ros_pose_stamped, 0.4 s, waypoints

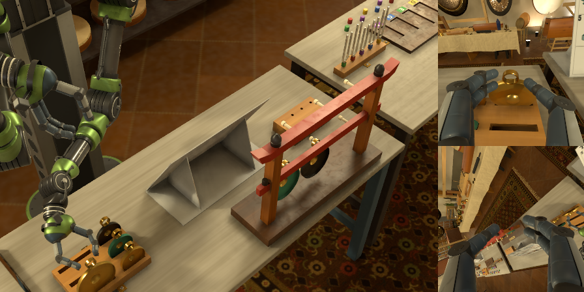R 669 -318 710, 58 34 -74, -45 -63 -64, 40, tips 0 -28 145, 12 28 147, -12 29 146. L 589 -343 152, 96 5 -26, 1 -99 -16, 43, tips 0 31 145, 12 -29 147, -12 -29 147. Base. Camera 1518 -728 1587, -50 48 -72, 69 73 1
right_pose: {position: {x: 0.6694, y: -0.3182, z: 0.7097}, orientation: {x: -0.872, y: 0.329, z: -0.228, w: 0.281}}
right_gripper: {position: 0.0396}
right_thumb: {thumb_x: 0.0000, thumb_y: -0.0285, thumb_z: 0.1453}
right_index: {index_x: 0.0115, index_y: 0.0279, index_z: 0.1467}
right_middle: {middle_x: -0.0115, middle_y: 0.0286, middle_z: 0.1462}
left_pose: {position: {x: 0.5887, y: -0.3431, z: 0.1517}, orientation: {x: -0.792, y: 0.045, z: -0.605, w: 0.065}}
left_gripper: {position: 0.0427}
left_thumb: {thumb_x: 0.0000, thumb_y: 0.0305, thumb_z: 0.1453}
left_index: {index_x: 0.0115, index_y: -0.0293, index_z: 0.1465}
left_middle: {middle_x: -0.0115, middle_y: -0.0293, middle_z: 0.1467}
base: {forward: 0.0000, left: 0.0000, turn_left: 0.000}

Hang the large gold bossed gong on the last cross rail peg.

right_pose: {position: {x: 0.6694, y: -0.3181, z: 0.7098}, orientation: {x: -0.872, y: 0.329, z: -0.228, w: 0.281}}
right_gripper: {position: 0.0398}
right_thumb: {thumb_x: 0.0000, thumb_y: -0.0287, thumb_z: 0.1454}
right_index: {index_x: 0.0115, index_y: 0.0280, index_z: 0.1467}
right_middle: {middle_x: -0.0115, middle_y: 0.0289, middle_z: 0.1462}
left_pose: {position: {x: 0.6033, y: -0.3420, z: 0.1480}, orientation: {x: -0.794, y: 0.044, z: -0.604, w: 0.063}}
left_gripper: {position: 0.0416}
left_thumb: {thumb_x: 0.0000, thumb_y: 0.0285, thumb_z: 0.1453}
left_index: {index_x: 0.0115, index_y: -0.0273, index_z: 0.1465}
left_middle: {middle_x: -0.0115, middle_y: -0.0274, middle_z: 0.1467}
base: {forward: -0.0002, left: -0.0002, turn_left: 0.000}
